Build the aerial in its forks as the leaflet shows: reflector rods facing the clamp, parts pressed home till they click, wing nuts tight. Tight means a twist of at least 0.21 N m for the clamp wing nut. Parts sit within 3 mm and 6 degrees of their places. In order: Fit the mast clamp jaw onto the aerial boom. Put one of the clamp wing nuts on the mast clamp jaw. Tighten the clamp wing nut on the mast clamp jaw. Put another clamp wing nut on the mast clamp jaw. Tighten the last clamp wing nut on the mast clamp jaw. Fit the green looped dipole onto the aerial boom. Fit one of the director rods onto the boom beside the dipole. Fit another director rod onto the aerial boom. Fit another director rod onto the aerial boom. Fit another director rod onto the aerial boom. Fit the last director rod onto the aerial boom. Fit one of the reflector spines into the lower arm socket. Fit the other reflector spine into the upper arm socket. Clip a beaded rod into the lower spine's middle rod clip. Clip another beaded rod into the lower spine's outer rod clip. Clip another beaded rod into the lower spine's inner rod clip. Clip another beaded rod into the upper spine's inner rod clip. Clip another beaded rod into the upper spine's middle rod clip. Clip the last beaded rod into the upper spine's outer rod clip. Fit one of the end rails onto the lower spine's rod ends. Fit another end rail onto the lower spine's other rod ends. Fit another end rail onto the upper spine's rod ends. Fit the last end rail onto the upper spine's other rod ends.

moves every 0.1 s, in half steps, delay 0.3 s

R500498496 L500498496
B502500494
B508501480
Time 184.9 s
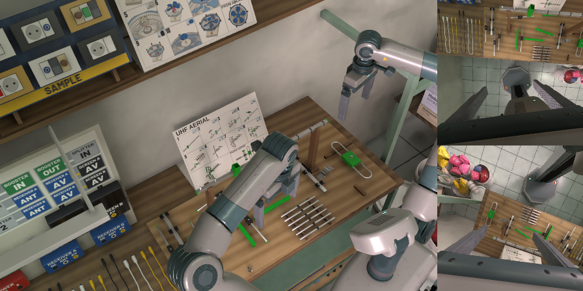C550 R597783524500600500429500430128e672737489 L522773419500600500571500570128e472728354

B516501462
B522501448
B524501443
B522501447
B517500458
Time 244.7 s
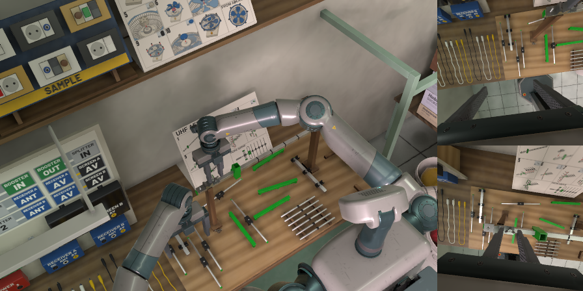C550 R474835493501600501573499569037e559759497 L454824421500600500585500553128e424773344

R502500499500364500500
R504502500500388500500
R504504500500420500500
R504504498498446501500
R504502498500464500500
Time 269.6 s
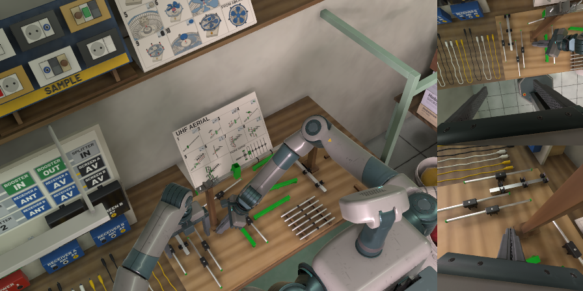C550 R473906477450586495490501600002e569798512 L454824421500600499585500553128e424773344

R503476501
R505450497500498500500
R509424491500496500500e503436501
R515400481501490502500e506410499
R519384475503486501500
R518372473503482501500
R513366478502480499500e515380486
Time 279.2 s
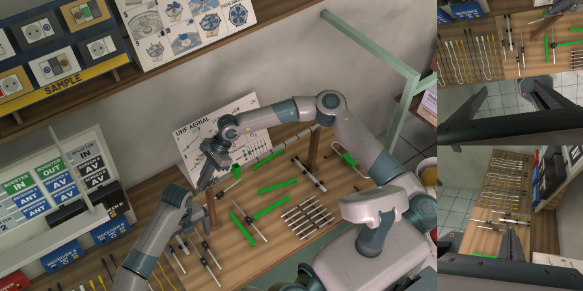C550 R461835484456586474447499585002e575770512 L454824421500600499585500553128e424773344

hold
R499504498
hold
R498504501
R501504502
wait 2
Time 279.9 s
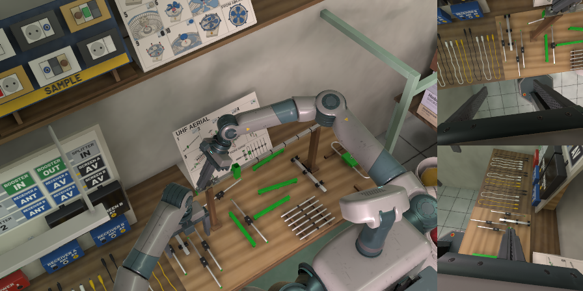C550 R461835485457586473447500585002e574770512 L454824421500600500585500553128e424773344

R502502504
R504504503
R505504502
R507502501
hold
R509504500
hold
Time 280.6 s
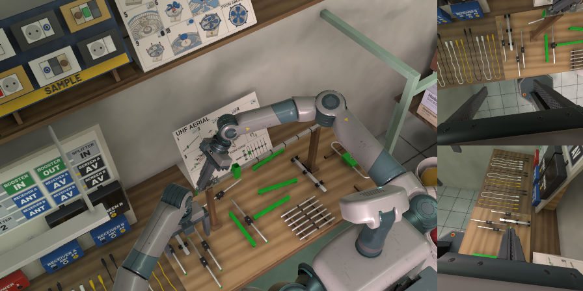C550 R461835485457586473447500585002e574770512 L454824421500600500585500553128e424773344

R510504497
hold
R509502495
R506504495
R505504493
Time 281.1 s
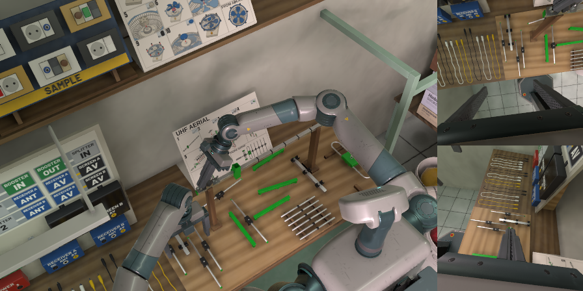C550 R461835485456586474447499585002e575770513 L454824421500600499585500553128e424773344

hold
R504504494
R503504492
R500504491
R498504492
R496504493
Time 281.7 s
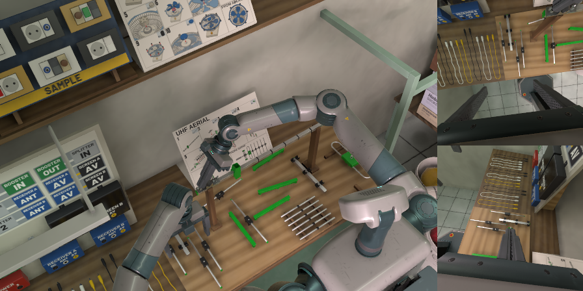C550 R461835484456586474447499585002e575770513 L454824421500600499585500553128e424773344

R495504494
hold
R496504496
R496504497
R497504499
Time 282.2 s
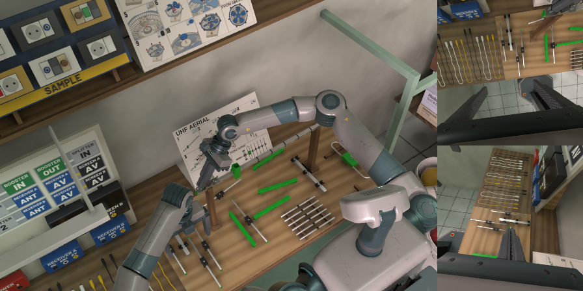C550 R461835484457587474447500585002e574770512 L454824421500600499585500553128e424773344

R500502500
R503504501
R504504500
R505504502
R507502501
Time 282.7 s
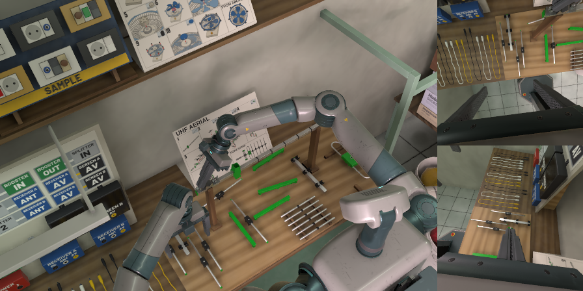C550 R461835485457586473447500585002e574770512 L454824421500600500585500553128e424773343

R507504501502502499500
hold
hold
R506504504
R507504505
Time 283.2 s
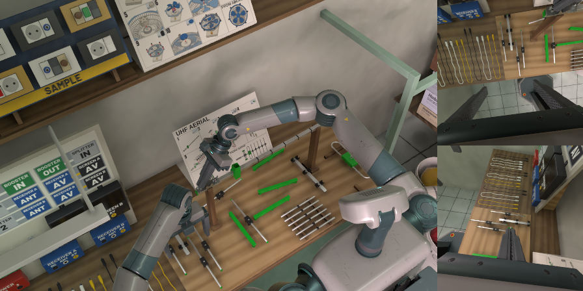C550 R461835485456586474448500585002e575770513 L454824420500600500585500553128e424773344

R509504504
R509504504
R509504504
hold
R512504505
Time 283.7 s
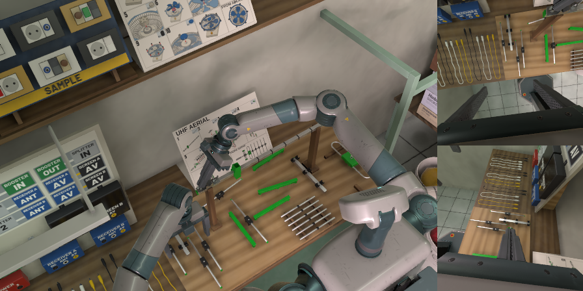C550 R461835485456586474448500585002e575770513 L454824421500600500585500553128e424773344

R513504504
R515504503
R512504501499500498500
R507504501499500498500
R504502500
R502500499500500500500
R500498500
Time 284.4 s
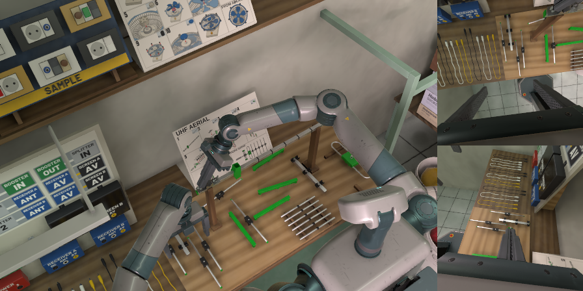C550 R461835485456586474448499585002e576770513 L454824421500600500585500553128e424773344

R499496498
R499498498
R498500496
R498502496
R499504498
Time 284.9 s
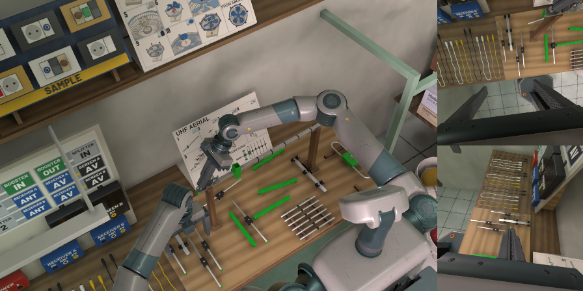C550 R461835485456586473448500585002e575770513 L454824421500600499585500553128e424773344

hold
R502504499
R501504497
R502504495
hold
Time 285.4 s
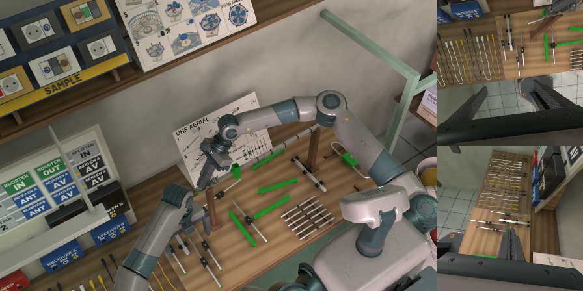C550 R461835485456586473448500585002e575771513 L454824421500600500585500553128e424773344

hold
R503504492
R501504488
hold
R500504487
R498504487
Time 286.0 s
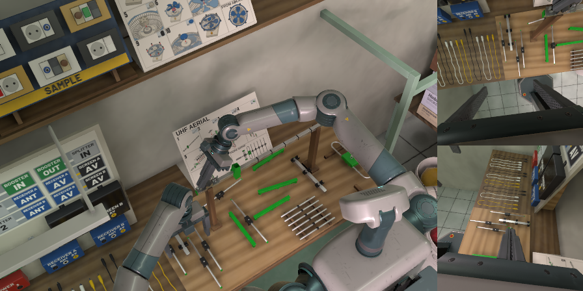C550 R461835485456586474448499585002e575770513 L454824421500600499585500553128e424773344

R497504486
R496504488
R501504493500500500500
R502504495502500499500
R504502498
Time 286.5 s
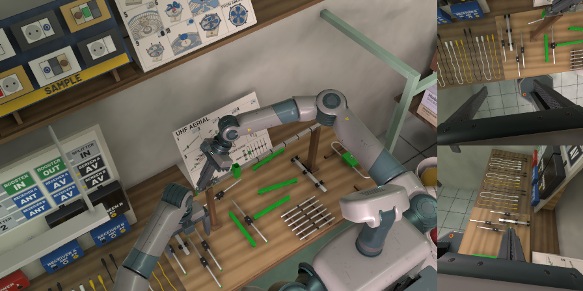C550 R461835484456586474448499586002e575770512 L454824421500600499585500553128e424773344

R504500500
R505496502500502500500
R505498502
R506500504
R506502504500502500500
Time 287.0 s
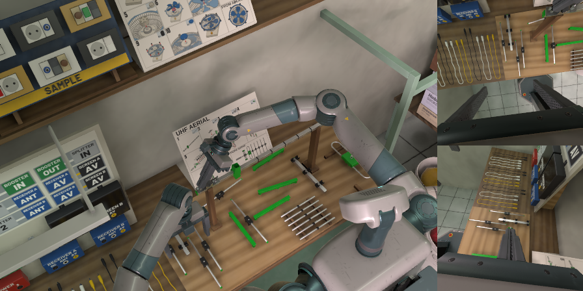C550 R461835484456586475448498586002e575769512 L454824421500600500585500553128e424773343

R506504504
R505506502
hold
R504504500
R503504501
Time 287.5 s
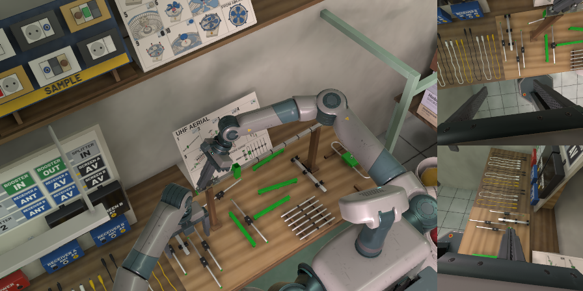C550 R461835485456586476449498586002e575769512 L454824420500600500585500553128e424773344

R504504503
R502504504
hold
R500504504
hold
R501504506
R502504508
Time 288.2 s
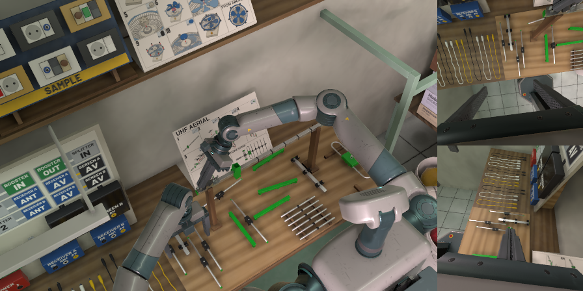C550 R461835485456586475449499586002e575769512 L454824421500600500585500553128e424773344

hold
hold
R502504508503504501500
hold
R503504510503500501500
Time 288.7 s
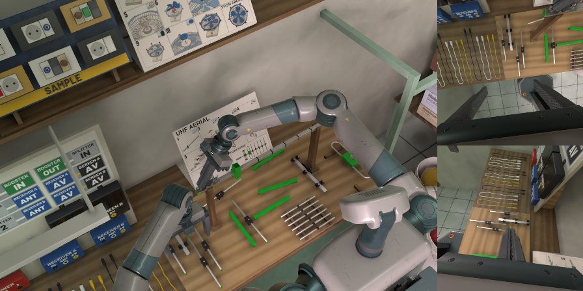C550 R461835485456586475449499586002e575770512 L454824420500600500585500553128e424773344

R503504510503494501500
hold
R504504507
R503504505503500501500
R504504503503498501500
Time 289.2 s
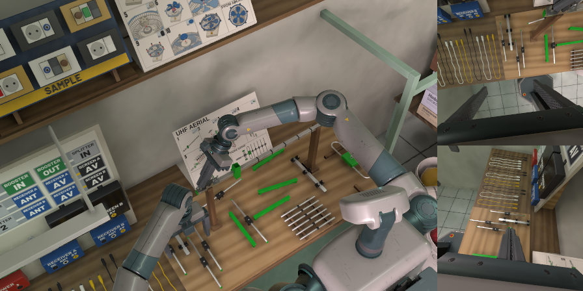C550 R461835485457586474448500585002e575770513 L454824420500600500585500553128e424773344

R504502500
R505502497502496499500
hold
R504504496
hold
R504502496
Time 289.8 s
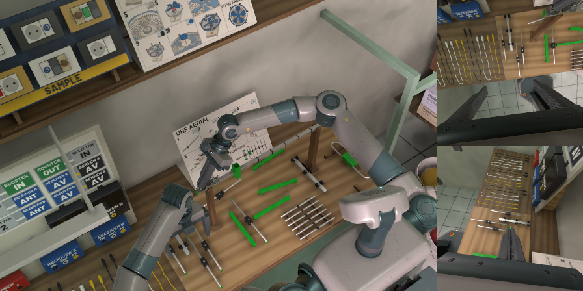C550 R461835485457586473446499584002e575771513 L454824421500600499585500553128e424773344

R503502496502502499500
R504504498500506500500
R502504499
R502502499500500500500
R501504497500494500500
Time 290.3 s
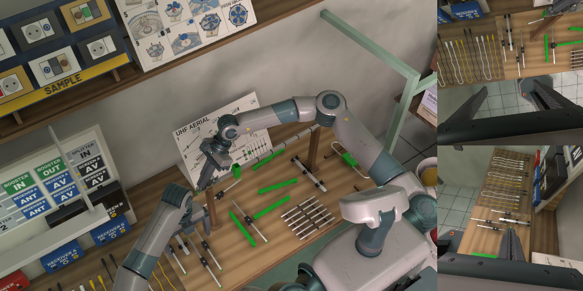C550 R461835485457586474446498584002e575770512 L454824421500600499585500553128e424773344

hold
R500504500500498500500
R500504500500504500500
R500502500500506500500
R499502498503502501500
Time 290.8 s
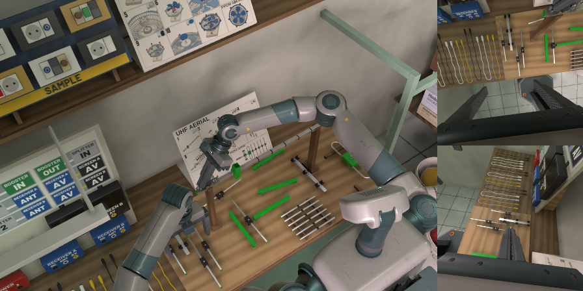C550 R461835485457586473446499584002e575771512 L454824421500600500585500553128e424773344

R500502500503496501500
R500504500501494502500
R501504502500498500500
R501502502500504500500
R503502501501508502500
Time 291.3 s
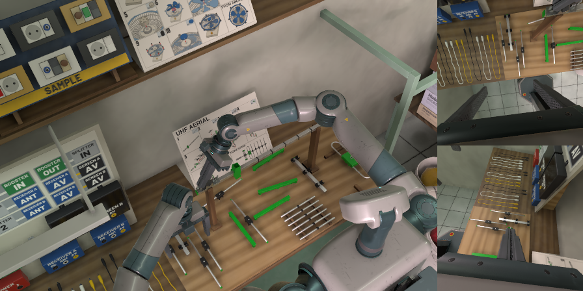C550 R461835485457586474447499585002e574770512 L454824421500600500585500553128e424773344

R503504501501504502500
R503504501501498502500
R502502499500492500500
R504502498502496499500
R504504500502502499500
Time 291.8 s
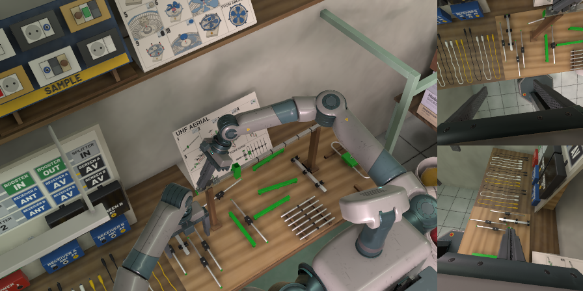C550 R461835485457586474448499585002e575770512 L454824421500600500585500553128e424773344

R502504499503508501500
R502502499
R501502497500500500500
R502504499500492500500
R500504500
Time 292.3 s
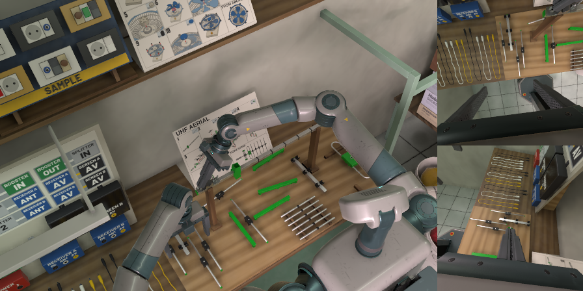C550 R461835485457586474447499585002e575771512 L454824421500600499585500553128e424773344

R498504501500500500500
R498504501501506502500
R499502503503508501500
R499502503503502501500
R501504502501496502500
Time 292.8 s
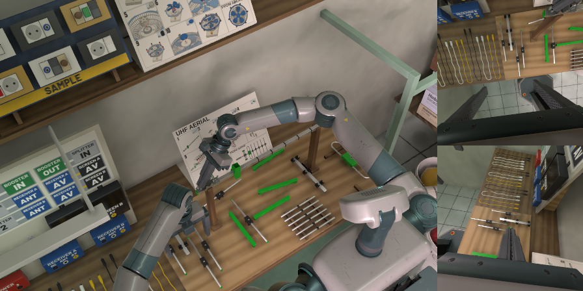C550 R461835485458586473445499584002e574771512 L454824421500600499585500553128e424773344

R500504504501494502500
R500504504501498502500
R503502505501504502500
R503502505503508501500
R504502504503504501500
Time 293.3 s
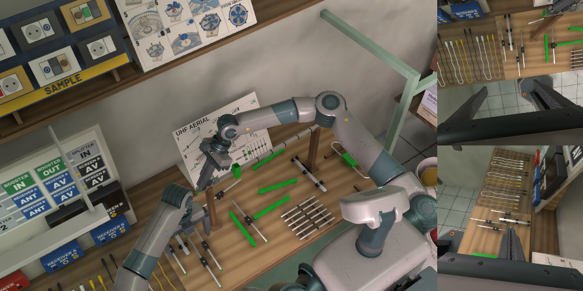C550 R461835485457586473445499584002e574772512 L454824421500600500585500553128e424773344

R505504502502498499500
R506504504502494499500
hold
R507504501503502501500
R507502501503508501500
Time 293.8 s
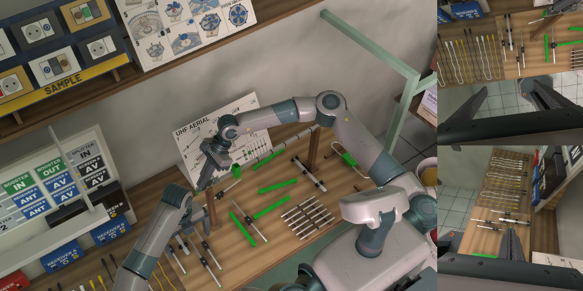C550 R461835485457586474447499585002e575771513 L454824420500600500585500553128e424773344

hold
R505504502500502500500
hold
hold
hold
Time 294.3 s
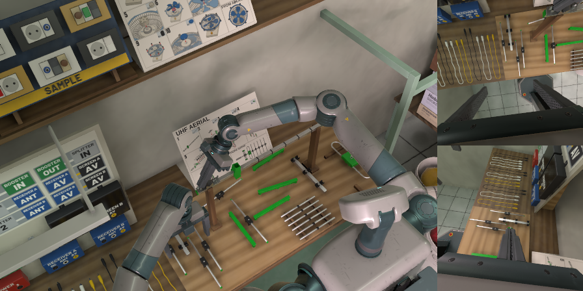C550 R461835485456586475448498585002e575770513 L454824421500600500585500553128e424773344

R504498500500500500516
hold
hold
hold
hold
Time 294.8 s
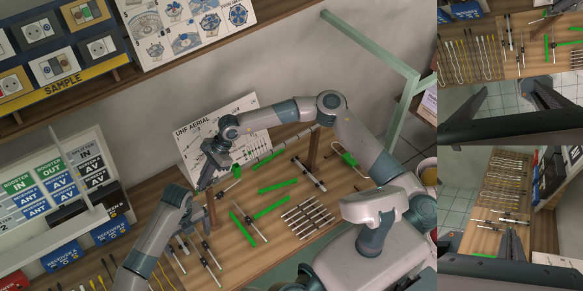C550 R461835485456586474447499585018e575771513 L454824421500600499585500553128e424773344

R504496498502500499500
R504496498503498496500
R503496501509498487500
R502498499513498478500
R502498499519500468500
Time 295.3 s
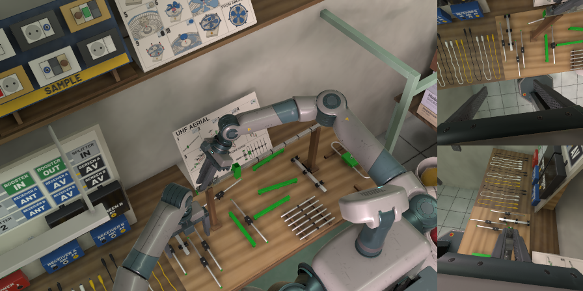C550 R461835485457586474447499585018e575770513 L454824421500600500585500553128e424773344

R503500496522500464500
R504500498524500463500
R504500500524500463500
R504500500524500463500
R504502500522500464500
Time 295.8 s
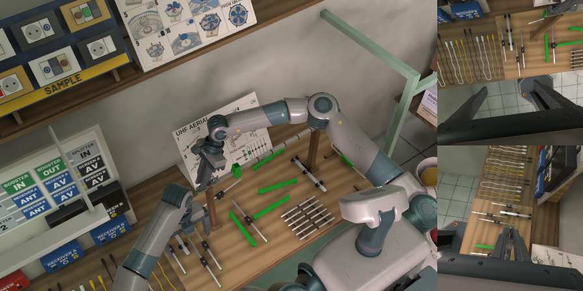C550 R461835485474595484446500584018e562765501 L454824421500600499585500553128e424773344

R504506498518500473500
R504508498512500483500
hold
R507504501
hold
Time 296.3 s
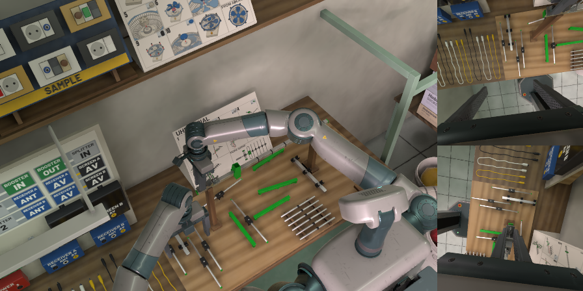C550 R461836485497600497446501584018e549764487 L454824421500600499585500553128e424773344

hold
hold
hold
hold
R504498498500502500482
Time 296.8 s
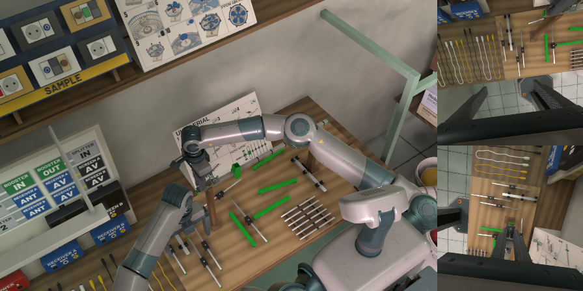C550 R461837485501600500446501584018e546765485 L454824421500600499585500553128e424773344

hold
hold
hold
R504498498501516502500
R504498498500554500500
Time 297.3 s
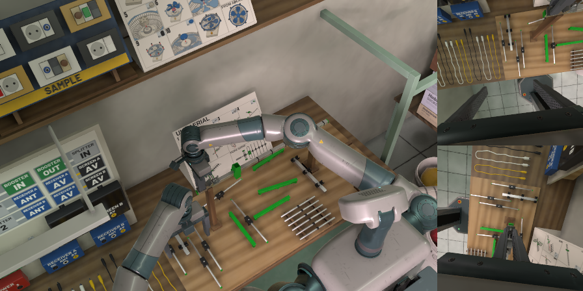C550 R461837485501600500447501585012e546765485 L454824421500600499585500553128e424773344

R504498498500594500500
R504498500500620500500
R504498500501628502500e494486488
R504498500500632500500
R506498499500474500500
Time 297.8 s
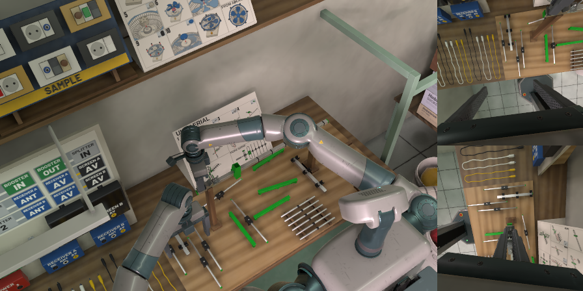C550 R461837485501600500487500599012e546764484 L454824421500600499585500553128e424773344

hold
hold
hold
hold
R507498501499496498510
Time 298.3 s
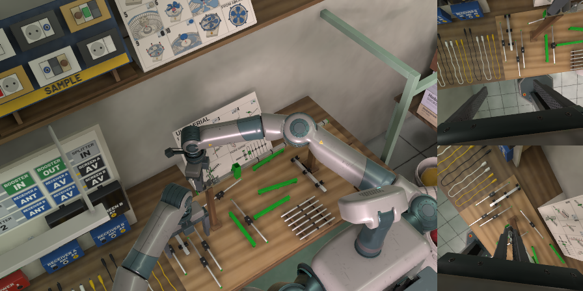C550 R461837485500600500500500600012e546763484 L454824421500600499585500553128e424773344

R507498501499498498507
hold
hold
hold
R506496504
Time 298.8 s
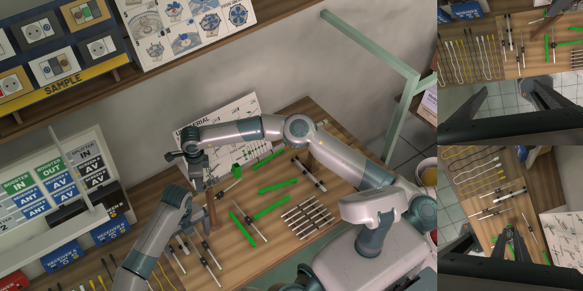C550 R461837484501600499495501600018e546763484 L454824420500600500585500553128e424773344

R506496504503500501482
R506494504
R507492501
hold
hold
hold
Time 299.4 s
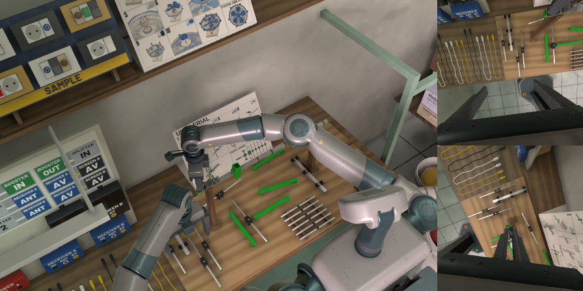C550 R461837485500600500495501600012e546763484 L454824421500600499585500553128e424773344

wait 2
R506494499500500500510
R506494499500500500508
hold
R506496504
hold
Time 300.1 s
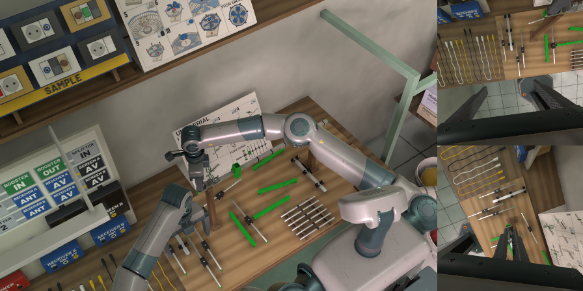C550 R460837484500600499495501600021e547763484 L454824421500600499585500553128e424773344

hold
R506496504502498499500
R506494504502494499500
R508494503502492499500
hold
hold
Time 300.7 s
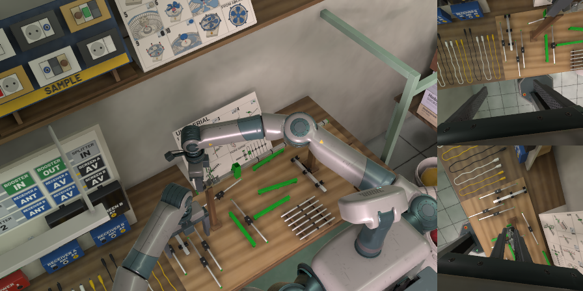C550 R461836484500600499495501600019e547763484 L454824421500600500585500553128e424773344

R506494504
R506494504502500499481
hold
hold
hold
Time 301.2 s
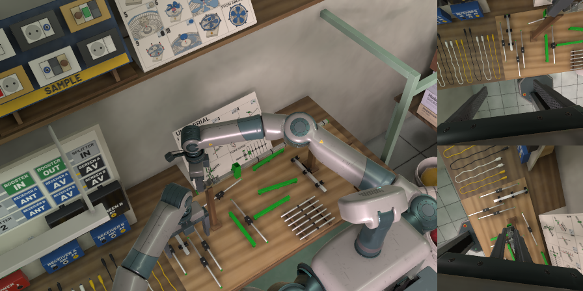C550 R461836484500600499492501600019e547763484 L454824421500600499585500553128e424773344

hold
hold
hold
hold
R506496499500500500510
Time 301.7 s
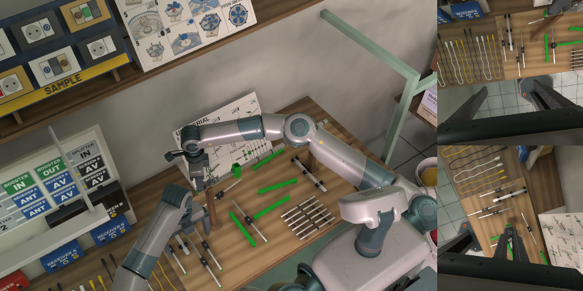C550 R461836485501600500492500600012e546763483 L454824421500600499585500553128e424773344

R506496499500500500508
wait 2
R506496504500498500500
R506494504500496500500
R506492504500494500500
hold
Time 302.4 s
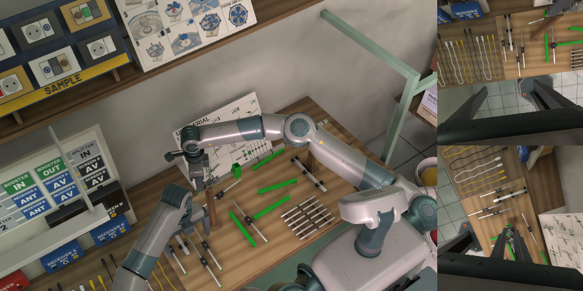C550 R461836484500600500492500600019e546763484 L454824421500600500585500553128e424773344

R508492503503496501500
hold
hold
R506494504502500499500
hold
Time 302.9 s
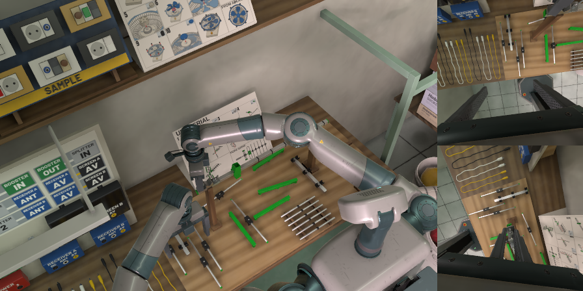C550 R461836484500600499489501599019e547763484 L454824421500600499585500553128e424773344

R506494504502500499481
hold
hold
hold
hold
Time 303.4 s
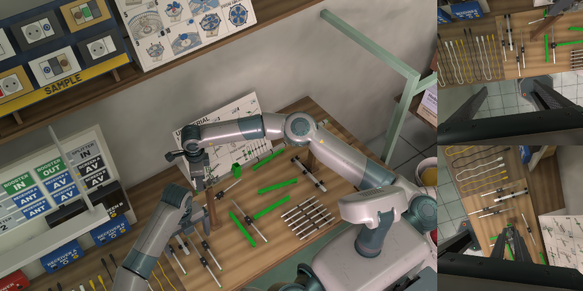C550 R461835485500600500489501599008e547763484 L454824421500600500585500553128e424773344

hold
R506496499500500500500
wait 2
R504496500500540500500
R504496500500580500500
R504496500500612500500
R506496499500620500500
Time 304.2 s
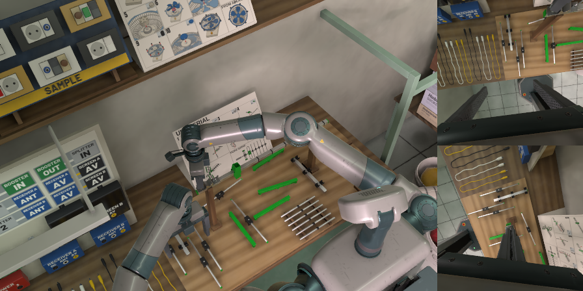C550 R461835485500600500490500599002e547762484 L454824421500600499585500553128e424773344

R506496499502622499500
R506496499502622499500
R506496499502624499500
R504496500500624500500
R504496500500624500500e493502490
